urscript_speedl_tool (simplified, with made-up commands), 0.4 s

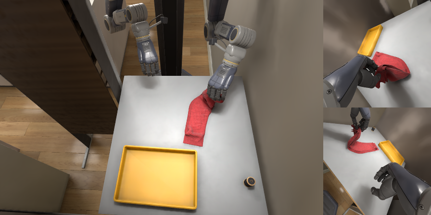R -78 678 597, 0 100 0, 29 0 -96, 24, tips 15 27 124, 21 66 125, 4 66 126, -13 67 121, -28 68 109. L 183 689 457, 10 99 -11, 69 1 73, 0, tips 17 -47 120, 21 -64 125, 4 -59 125, -12 -57 122, -28 -58 109. Base. Camera 794, -5 86 50, 100 6 0

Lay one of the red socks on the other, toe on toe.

right: speedl(in_tool([0.000, 0.000, 0.000, 0.00, 0.00, 0.00]), a=5)
right: rq_move(190)
right: set_thumb([0.000, 0.000, 0.000])
right: set_index([0.000, 0.000, 0.000])
right: set_middle([0.000, 0.000, 0.000])
right: set_ring([0.000, 0.000, 0.000])
right: set_little([0.000, 0.000, 0.000])
left: speedl(in_tool([0.010, -0.152, 0.081, -0.02, 0.31, 0.35]), a=5)
left: rq_move(255)
left: set_thumb([0.000, 0.000, 0.000])
left: set_index([0.000, 0.000, 0.000])
left: set_middle([0.000, 0.000, 0.000])
left: set_ring([0.000, 0.000, 0.000])
left: set_little([0.000, 0.000, 0.000])
set_base([0.000, 0.000, 0.000])
